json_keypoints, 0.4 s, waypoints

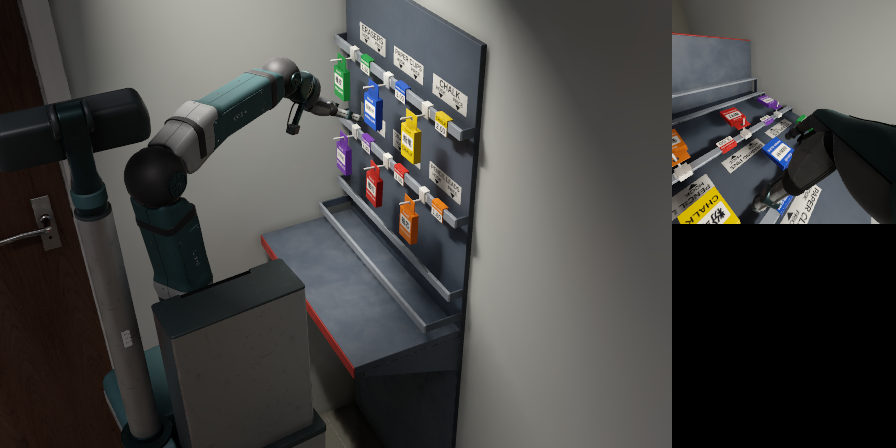R 258 -434 500, -23 -83 -51, 95 -8 -31, 63, tips 15 -6 124, 15 100 125, 6 44 74. Base. Camera -1082 344 1287, 72 -40 -57, -50 -86 -3
{"arm": {"points": [285.8, -334.5, 560.3, 218.5, -431.0, 512.6, 297.2, -437.3, 486.6], "thumb": [14.9, -6.4, 124.5], "index": [15.0, 99.9, 125.4], "middle": [6.4, 43.5, 74.0]}, "base": [0.0, 0.0, 0.000]}

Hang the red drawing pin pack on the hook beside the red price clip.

{"arm": {"points": [268.6, -344.6, 670.7, 193.9, -401.5, 585.2, 272.1, -430.1, 576.8], "thumb": [14.7, -6.4, 124.5], "middle": [6.4, 43.5, 73.3]}, "base": [0.1, 0.0, 0.000]}
